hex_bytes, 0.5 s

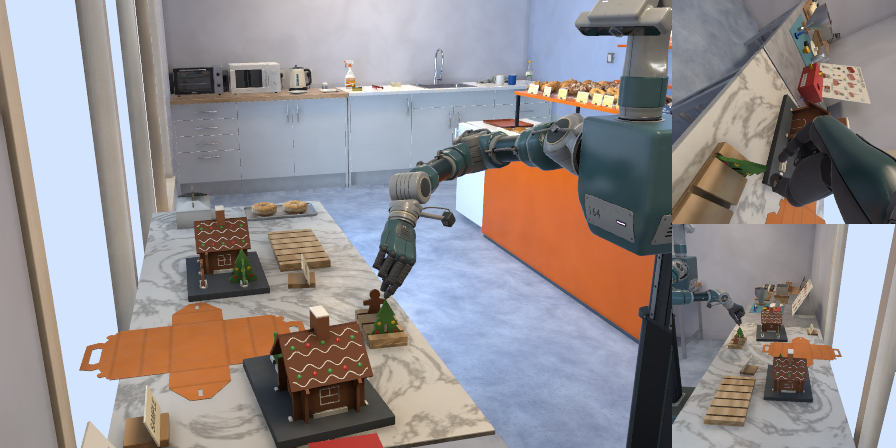R 94 509 1213, -42 90 -6, 11 -1 -99, 7, tips 15 31 124, 15 63 125, 6 43 74, -10 40 66, -21 39 60. Base. Camera 630, -1 29 96, 100 2 0

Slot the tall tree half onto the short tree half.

83C7F986B7F17E8805EBD800800800800800800800800800800800800800800800800800800
